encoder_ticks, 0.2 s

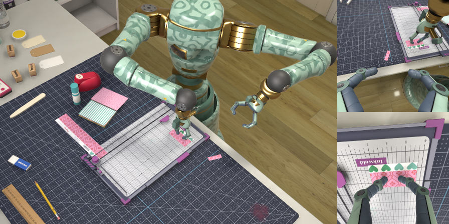R joints 111 15 -101 95 98 -81 24, 413 26 784, 1 0 -100, 57 82 0, 16, tips 0 -13 96, 0 13 97. L joints 132 84 -109 128 -75 53 -98, 399 192 889, 46 -54 -71, -77 -64 0, 42, tips 0 27 84, 0 -26 85. Torso joints 192. Camera 1195 85 1838, -63 -9 -77, -20 98 5
3310,2219,898,3134,3162,1132,2318,16,0,-13,96,0,13,97,3553,3006,808,3499,1197,2647,932,42,0,27,84,0,-26,85,192

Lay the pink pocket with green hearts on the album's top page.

3310,2214,904,3135,3168,1129,2319,17,0,-14,97,0,14,97,3553,3006,808,3499,1197,2647,933,42,0,27,84,0,-26,85,192
